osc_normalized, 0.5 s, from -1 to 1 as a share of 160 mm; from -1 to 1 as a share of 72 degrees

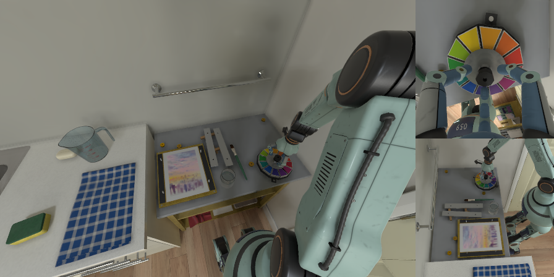R 334 -254 68, 3 0 -100, -80 -60 -2, 54, tips 0 -35 146, 30 17 146, -30 17 147. Base. Camera 46 191 700, 61 -16 -78, -25 -97 0

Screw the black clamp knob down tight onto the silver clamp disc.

[0.000, 0.004, 0.004, -0.017, 0.016, 0.824, 0.24, 0.000, 0.000, 0.000, 0.000, 0.000, 0.000, 0.000, 0.000, 0.000, 0.000, 0.000, 0.000]
